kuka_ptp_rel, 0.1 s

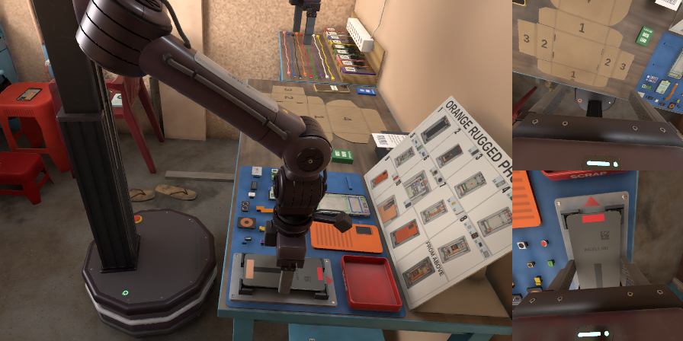R joints 67 84 -99 79 -58 4 97, 356 -578 37, 0 0 -100, -19 -98 0, 76. L joints 118 9 -111 82 -78 30 161, 512 17 314, 0 0 -100, 0 -100 0, 110. Torso joints 796. Base. Camera 199 -1003 607, 16 78 -60, 99 -16 6

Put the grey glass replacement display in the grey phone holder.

R: PTP_REL {A1 -0.32, A2 -0.02, A3 -0.13, A4 -0.08, A5 0.66, A6 0.17, A7 -0.26}
R: GRIP(66.3)
L: PTP_REL {A1 -0.01, A2 -0.02, A3 -0.02, A4 -0.05, A5 0.00, A6 0.02, A7 -0.03}
